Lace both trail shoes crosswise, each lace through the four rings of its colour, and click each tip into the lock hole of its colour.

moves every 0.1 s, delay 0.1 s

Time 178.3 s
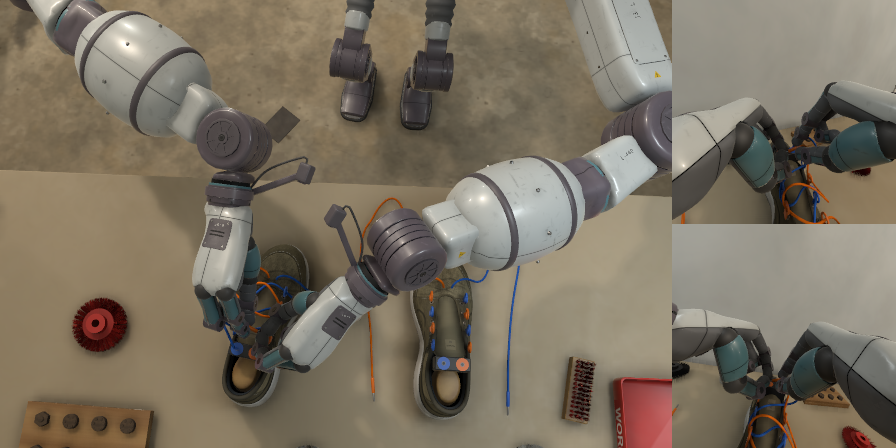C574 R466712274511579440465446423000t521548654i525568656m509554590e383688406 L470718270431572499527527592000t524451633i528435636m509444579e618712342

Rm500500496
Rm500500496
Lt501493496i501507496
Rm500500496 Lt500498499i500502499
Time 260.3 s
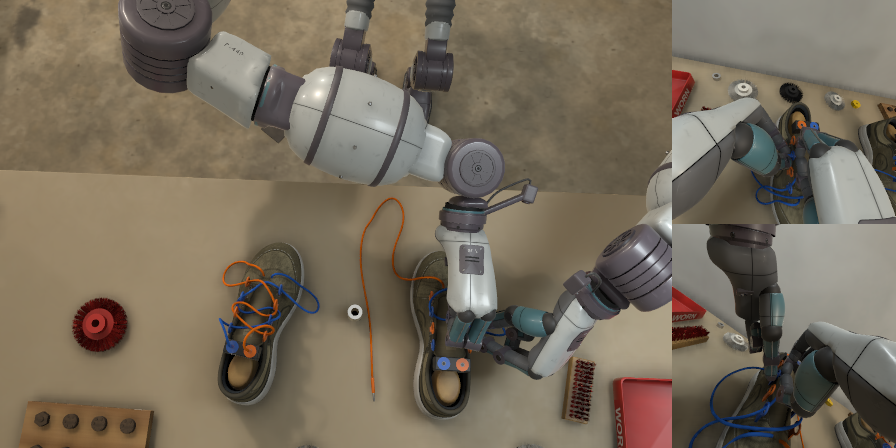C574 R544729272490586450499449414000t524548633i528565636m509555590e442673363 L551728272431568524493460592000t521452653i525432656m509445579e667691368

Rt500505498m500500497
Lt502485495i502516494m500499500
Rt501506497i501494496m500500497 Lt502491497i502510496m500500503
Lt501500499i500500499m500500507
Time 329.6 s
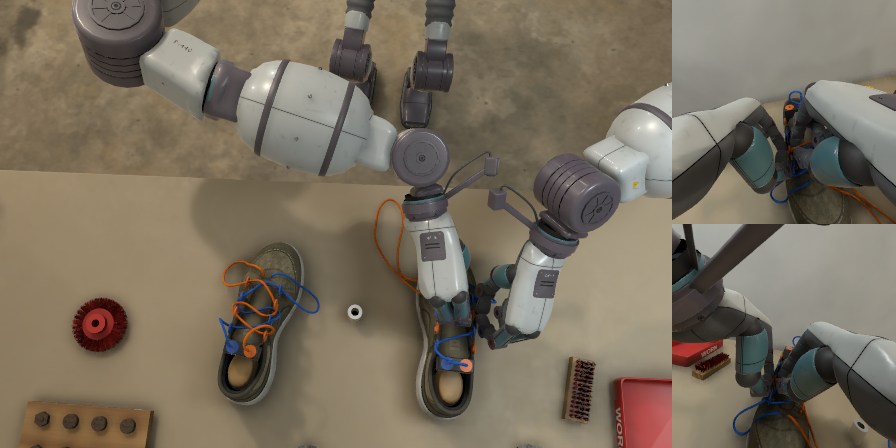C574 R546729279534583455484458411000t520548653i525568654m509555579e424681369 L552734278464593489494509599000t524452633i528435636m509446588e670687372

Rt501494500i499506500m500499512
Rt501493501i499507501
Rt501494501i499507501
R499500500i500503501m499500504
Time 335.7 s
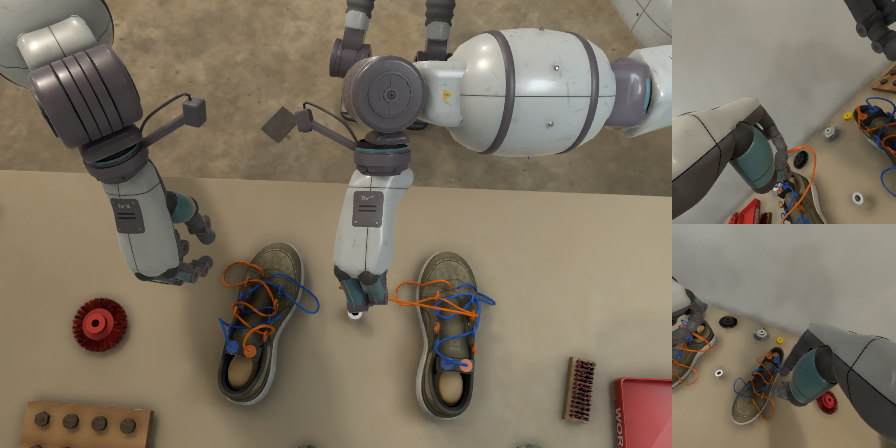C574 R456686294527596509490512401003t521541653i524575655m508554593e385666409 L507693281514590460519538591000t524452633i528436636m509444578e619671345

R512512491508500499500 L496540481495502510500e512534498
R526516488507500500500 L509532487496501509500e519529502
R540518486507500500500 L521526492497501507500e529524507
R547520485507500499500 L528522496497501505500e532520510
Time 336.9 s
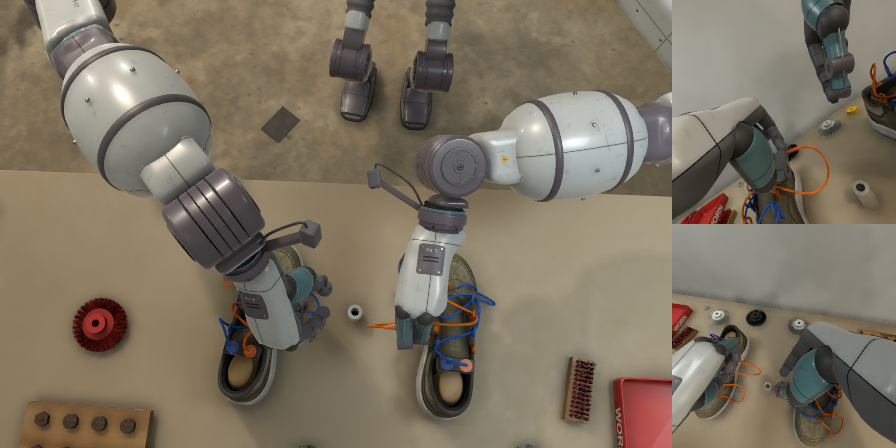C574 R495707280548584525486535408003t521541653i524575655m508554593e405674384 L523720271495587450515550585000t524452633i528436636m509444578e643694351

R527516492499508487500 L516502502501500497500e512496507
R527516492499508488500 L515502501501500497500
R526515493499508489500 L514501501500500497500
R524512495499506491500e503508496 L511502501
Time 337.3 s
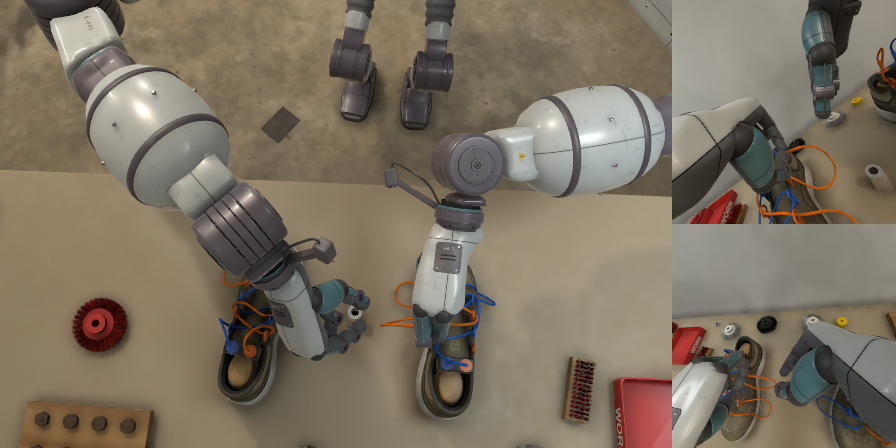C574 R507713276565574517482537409003t521541653i524575655m508554593e406682382 L530721272499587451517549586000t524452633i528436636m509444578e648692354

R522510497499503494500e504506496 L506501501500500499500
R519507499 L502500501
R516506500
R509503500
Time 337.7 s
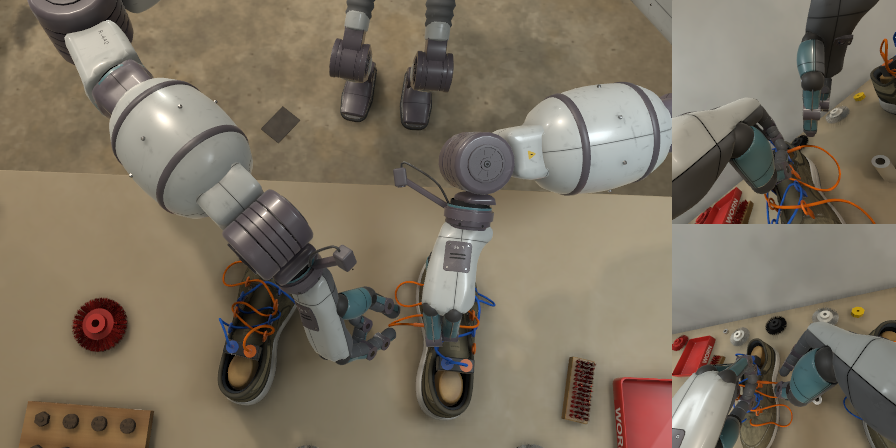C574 R517718274572568513480538410003t521541653i524575655m508554593e408685379 L533721272501587450518549585000t524452633i528436636m509444578e650693355

hold
L500500500
hold
R501500500
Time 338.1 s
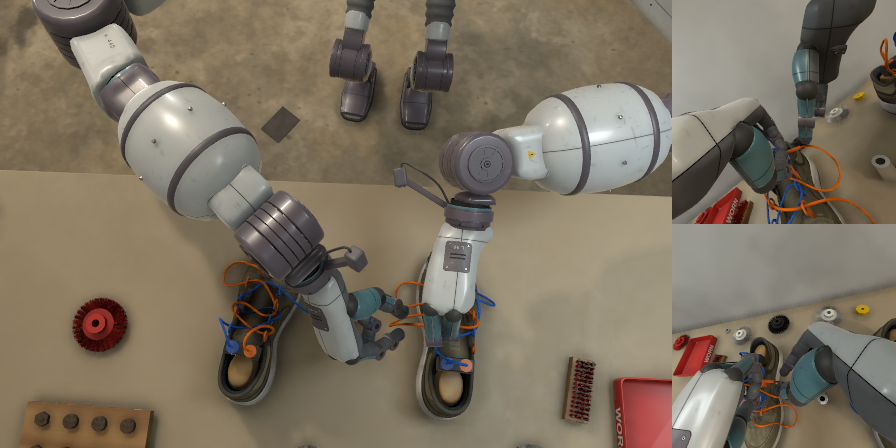C574 R520718274572568513480538410003t521541653i524575655m508554593e409685379 L533721272501587451518549586000t524452633i528436636m509444578e650693355

R503501500
R505502500
R504502500
hold
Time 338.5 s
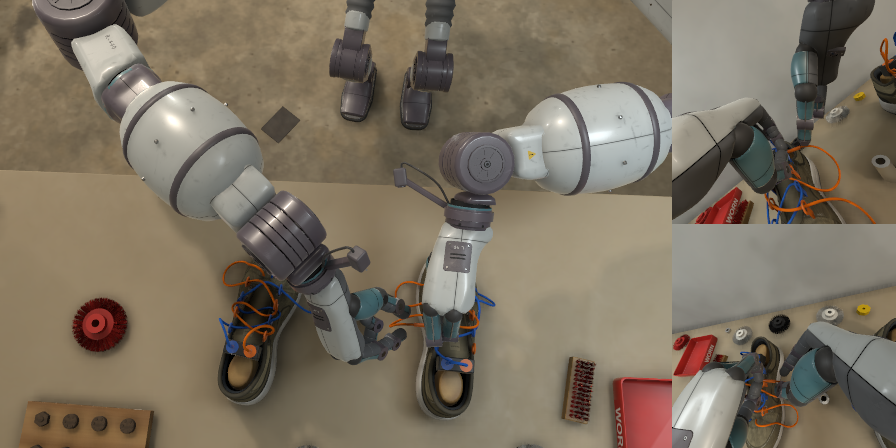C574 R521719274572568513480538410003t521541653i524575655m508554593e410685378 L533721272501587451518549586000t524452633i528436636m509444578e650693355

hold
hold
R502500500
R504501500
R507503500499500499500
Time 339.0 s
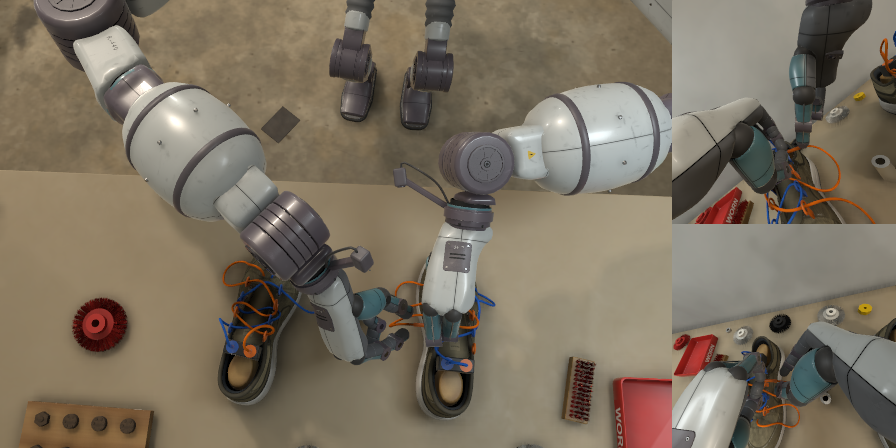C574 R522719274572568513480538410003t521541653i524575655m508554593e410685378 L533721272501587451518549586000t524452633i528436636m509444578e650693355

R508504499
R508504499500500499500
R507503499500500499500
R505502500
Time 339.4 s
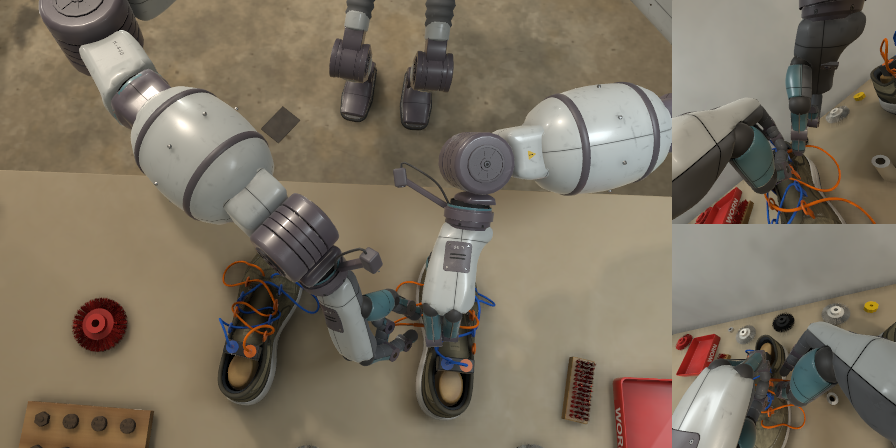C574 R525721274573567512481538410003t521541653i524575655m508554593e411686377 L533721272501587451518549586000t524452633i528436636m509444578e650693355

R503501501
hold
R501500500
hold
hold
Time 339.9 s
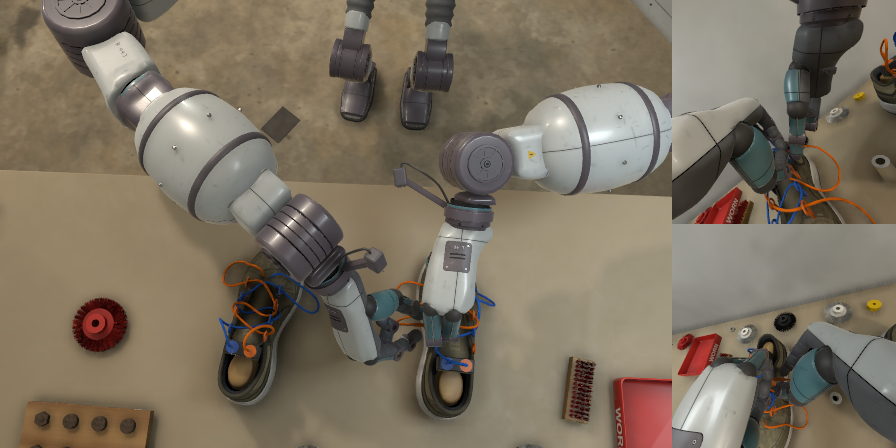C574 R526721274574567512481538409003t521541653i524575655m508554593e412687376 L533721272501587451518549586000t524452633i528436636m509444578e650693355

Rt500501500i500497500
Rt500505500i501494500
Ri501494500
Rt500505500i501494500
Rt500504500i501494500 Lt501491495
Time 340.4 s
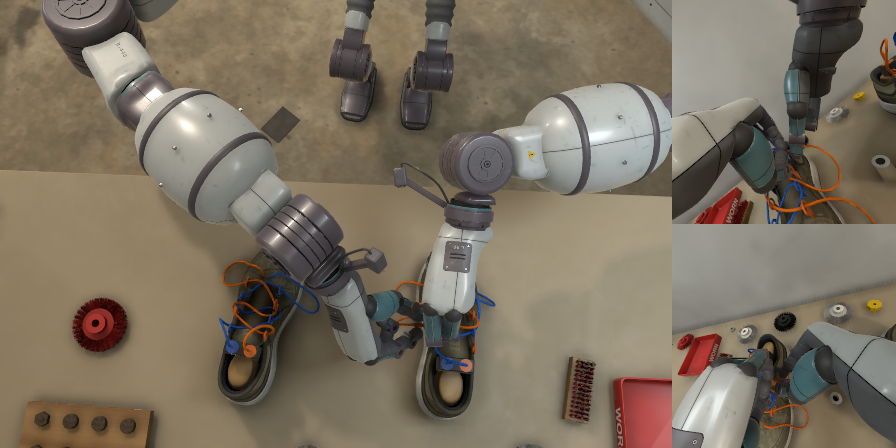C574 R526721274574567512481538409000t521544653i524572655m508554593e412687376 L533721272501587451518549586000t524452633i528436636m509444578e650693355

Rt500502500i500499499
Rt500505498i501493497m500500499
Rt501510496i502489495m501500496
Rt501514495i502484495
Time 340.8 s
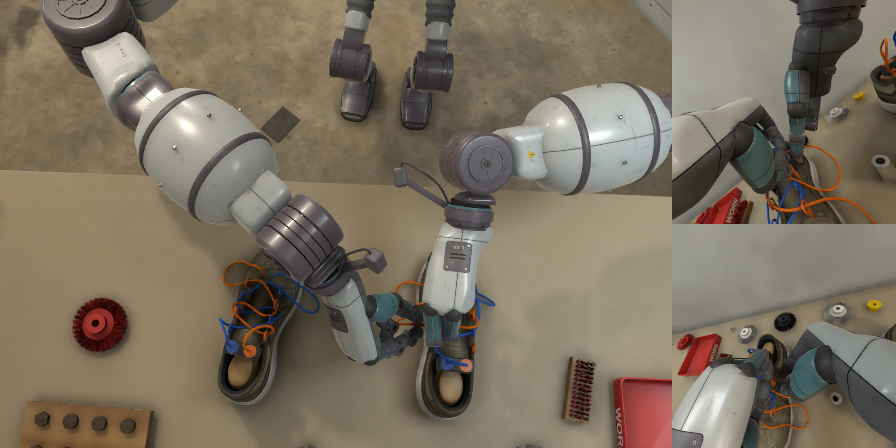C574 R526721274574567512481538409000t521546654i525569655m508554593e412687376 L533721272501587451518549586000t523452633i528436636m509444578e650693355

Rm500500496
Rm500500496
Rm500500496
Rm500500496
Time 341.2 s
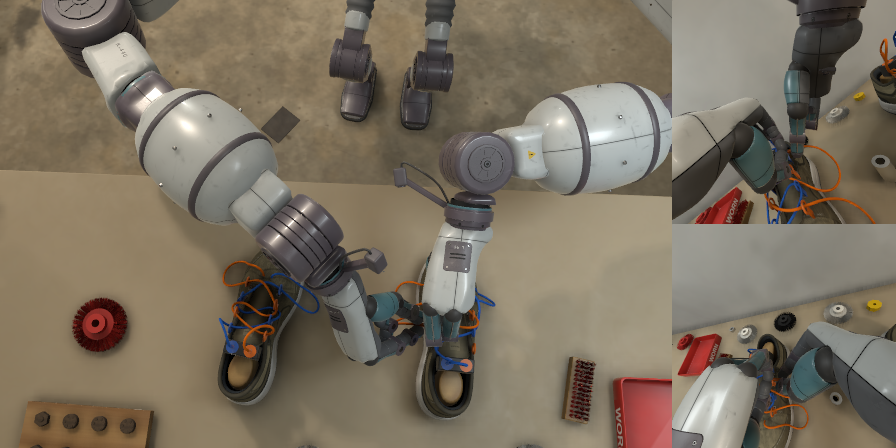C574 R526721274574567512481538409000t521547653i525567655m509554589e412687376 L533721272501587451518549586000t523452633i528436636m509444578e650693355

Lt500493497i501507496
Ri503485494m500500496 Lt500498499i500503499
Lt500501500i500499500
Rm500500496
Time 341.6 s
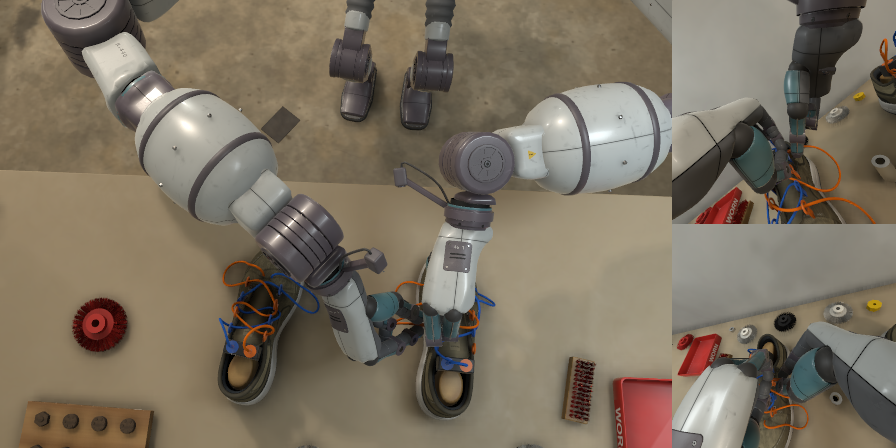C574 R526721274574567512481538410000t521547653i525567655m509554584e412687376 L533721272501587451518549585000t523452633i528436636m509444578e650693355

Lt500501500
Rm500501498 Lt500502500i500498500
Lt500504500i499497500
Lt501508500i499492500m500501504
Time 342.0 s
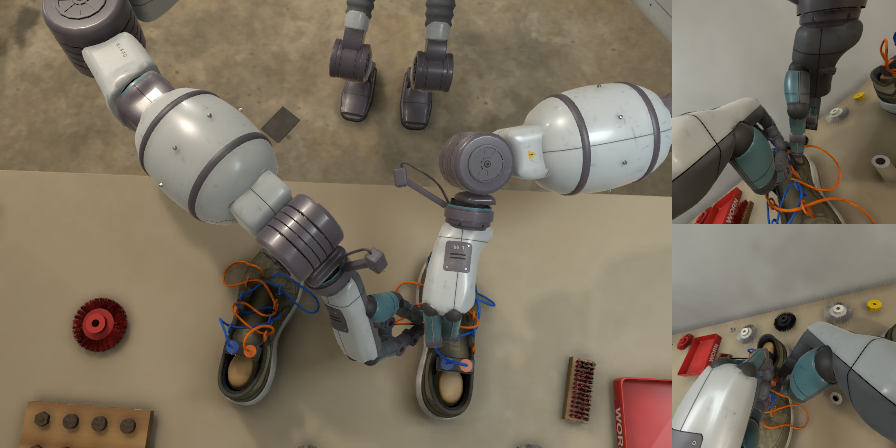C574 R526721274574567512481538410000t521547653i526567655m509555580e412687376 L533721272501587451518549586000t523453633i528434636m509444578e650693355

Lt501509500i499491500m500501507
Lt500505500m500500507
Lt500501500m499500507
Lt500497500m499500507
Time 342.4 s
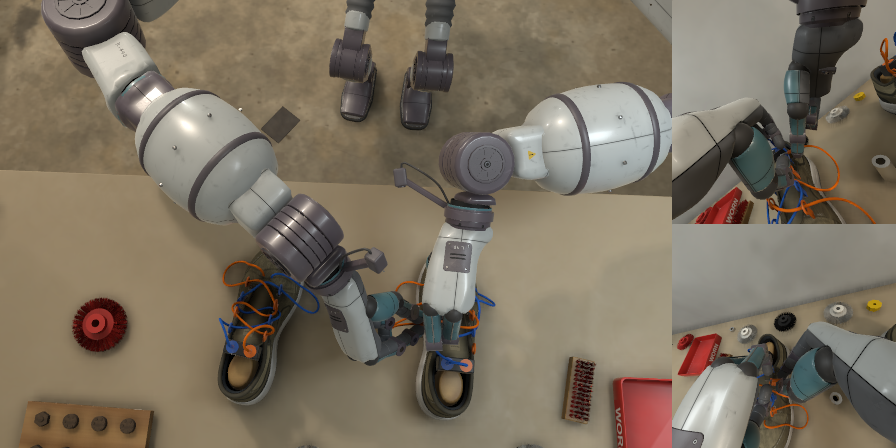C574 R526721274574567512481538409000t521547653i526566655m509555579e412687376 L533721272501587451518549586006t524462633i527425636m509445584e650693355

Lm500501506
L502498501m500501504
R500501500 L504497501
R499502500 L507496502m500500501
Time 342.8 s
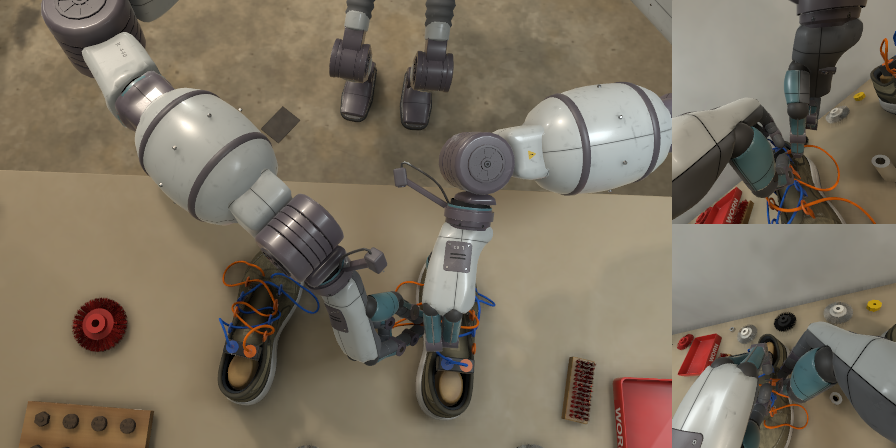C574 R526721274574567512481538409000t521547653i526566655m509555579e412687376 L533721272501587451518549586004t524459633i527424636m509445591e650692356

R499505500 L510497504500499500500
R498510501500500501500 L513500505
R498514501 L514504505500499501500e513501509
R499515501501500501500 L512507504e511500508
